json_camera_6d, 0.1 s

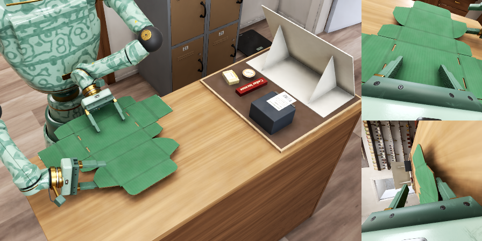R -252 169 1208, 91 -2 41, -20 85 49, 70. L -262 11 1419, 50 86 -9, -81 43 -41, 93. Base. Camera 1052, 0 -69 -72
{"right": {"position": [-0.252, 0.169, 1.208], "rotation": [0.361, 0.531, -0.767, -0.203, 0.847, 0.491], "gripper": 0.070}, "left": {"position": [-0.262, 0.011, 1.419], "rotation": [0.313, -0.276, -0.909, -0.808, 0.426, -0.408], "gripper": 0.093}, "base": [0.000, 0.000, 0.000]}

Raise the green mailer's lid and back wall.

{"right": {"position": [-0.256, 0.165, 1.208], "rotation": [0.351, 0.461, -0.815, -0.127, 0.886, 0.447], "gripper": 0.044}, "left": {"position": [-0.261, 0.016, 1.426], "rotation": [0.329, -0.260, -0.908, -0.806, 0.423, -0.414], "gripper": 0.093}, "base": [0.000, 0.000, 0.000]}
